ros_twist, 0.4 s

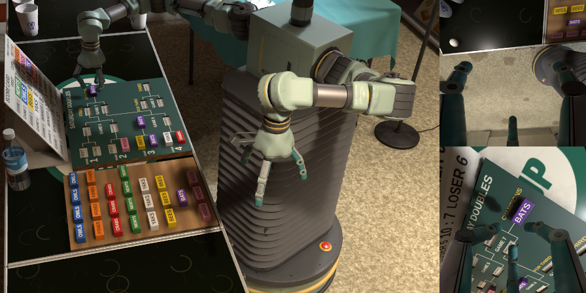R 423 -589 777, 5 -1 -100, -90 42 -5, 45, tips 0 -30 147, 27 15 146, -26 15 147. L 494 361 1046, 0 1 -100, 0 -100 -1, 142, tips 0 82 147, 71 -41 147, -71 -41 147. Base. Camera 1245 1008 1928, -52 -57 -63, -76 65 5

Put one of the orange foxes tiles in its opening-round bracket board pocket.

right_twist: {linear: {x: 0.003, y: 0.004, z: 0.002}, angular: {x: -0.01, y: 0.00, z: 0.00}}
right_gripper: {position: 0.045}
right_thumb: {thumb_x: 0.000, thumb_y: 0.000, thumb_z: 0.000}
right_index: {index_x: 0.000, index_y: 0.000, index_z: 0.000}
right_middle: {middle_x: 0.000, middle_y: 0.000, middle_z: 0.000}
left_twist: {linear: {x: 0.003, y: 0.005, z: -0.003}, angular: {x: -0.01, y: 0.00, z: 0.00}}
left_gripper: {position: 0.142}
left_thumb: {thumb_x: 0.000, thumb_y: 0.000, thumb_z: 0.000}
left_index: {index_x: 0.000, index_y: 0.000, index_z: 0.000}
left_middle: {middle_x: 0.000, middle_y: 0.000, middle_z: 0.000}
cmd_vel: {linear: {x: 0.148, y: 0.209}, angular: {z: 0.000}}
